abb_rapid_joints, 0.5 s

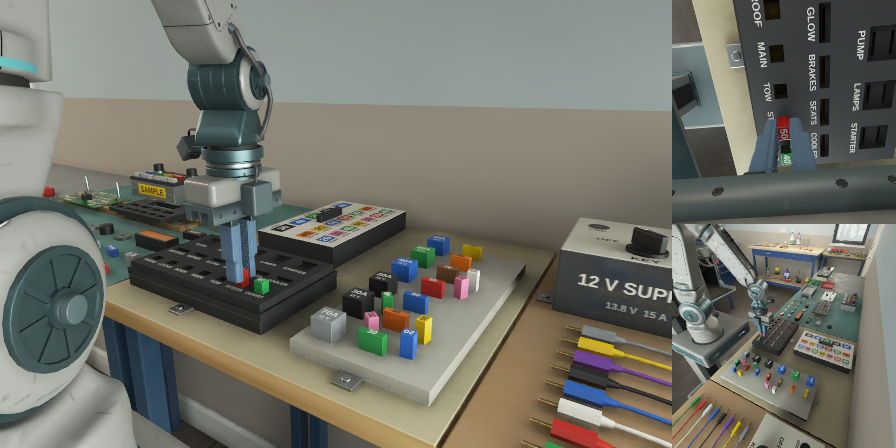R joints -25 6 -7 138 1 37 108, 357 103 58, 0 0 -100, 100 0 0, 11. Torso joints 475. Base. Camera -12 -294 275, 79 54 -29, 57 -82 0
MoveAbsJ [-25.5,5.6,-6.6,137.7,1.0,36.6,107.9], vmax, fine, tool0;
g_MoveTo 10.7;
Set_torso [474.9];
Set_base [0.0,0.0,0.0];

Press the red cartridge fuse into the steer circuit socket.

MoveAbsJ [-25.3,8.2,-6.5,138.4,1.6,33.4,107.3], vmax, fine, tool0;
g_MoveTo 0.0;
